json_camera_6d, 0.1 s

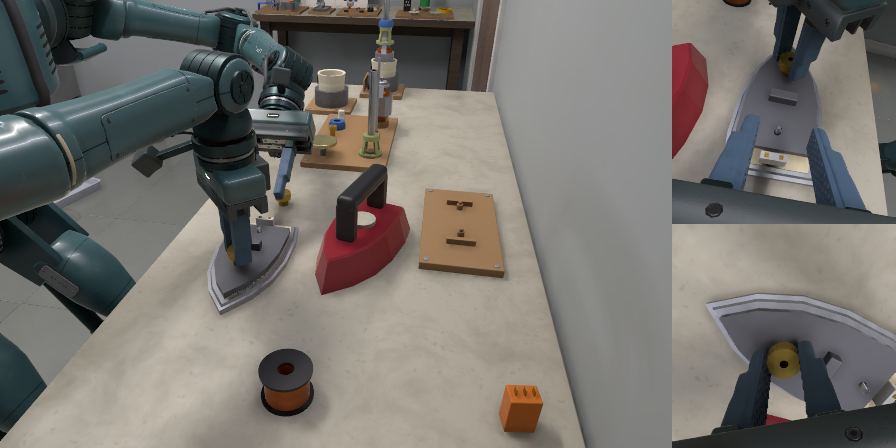R -123 31 636, 0 85 52, -51 -45 73, 23. L -104 -51 718, -15 91 -40, -98 -9 16, 40. Base. Camera 401, 0 -86 -51
{"right": {"position": [-0.123, 0.031, 0.636], "rotation": [-0.859, 0.268, -0.435, -0.511, -0.448, 0.733], "gripper": 0.023}, "left": {"position": [-0.104, -0.051, 0.718], "rotation": [-0.112, -0.412, -0.904, -0.983, -0.087, 0.161], "gripper": 0.040}, "base": [0.000, 0.000, 0.000]}

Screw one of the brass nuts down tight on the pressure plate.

{"right": {"position": [-0.123, 0.031, 0.636], "rotation": [-0.877, 0.253, -0.409, -0.481, -0.458, 0.747], "gripper": 0.000}, "left": {"position": [-0.104, -0.051, 0.718], "rotation": [-0.112, -0.412, -0.904, -0.983, -0.087, 0.161], "gripper": 0.040}, "base": [0.000, 0.000, 0.000]}
